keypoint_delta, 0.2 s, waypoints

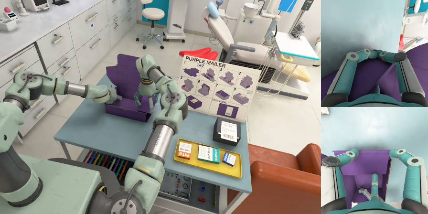R 1 715 755, 10 100 -2, -70 5 -72, 83, tips 0 -49 147, 42 24 147, -44 26 146. L -205 779 883, 10 67 74, -27 -70 67, 5, tips 0 12 144, 5 2 139, -13 -5 143. Base. Camera 809, 6 69 72, 100 -9 0

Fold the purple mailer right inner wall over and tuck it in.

R508502507506501513489501487t500496500i504503500m487507499 L496519500503490507506502498t500479486i480506485m527513480 B500500500
